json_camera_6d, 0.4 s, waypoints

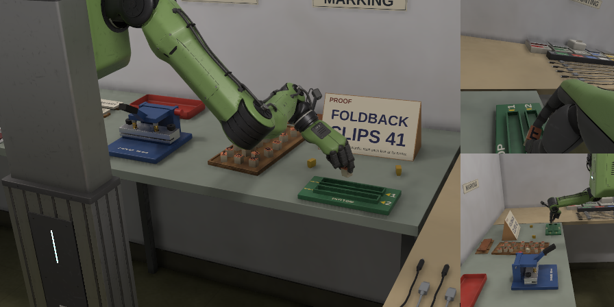R 289 33 1677, 42 78 46, 49 23 -84, 8, tips 15 31 124, 15 63 125, 7 45 63, -10 43 56. Base. Camera 813, -6 -91 -41
{"arm": {"position": [0.289, 0.033, 1.677], "rotation": [0.762, -0.581, 0.287, 0.491, 0.230, -0.840], "gripper": 0.008, "thumb": [0.015, 0.031, 0.124], "index": [0.015, 0.063, 0.125], "middle": [0.007, 0.045, 0.063], "ring": [-0.010, 0.043, 0.056]}, "base": [0.000, 0.000, 0.000]}

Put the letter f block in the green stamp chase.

{"arm": {"position": [0.346, 0.038, 1.671], "rotation": [0.914, -0.397, -0.085, 0.051, 0.319, -0.946], "gripper": 0.000, "thumb": [0.016, 0.042, 0.121], "index": [0.017, 0.054, 0.123], "middle": [0.007, 0.045, 0.063], "ring": [-0.010, 0.043, 0.056]}, "base": [0.000, 0.000, -0.001]}
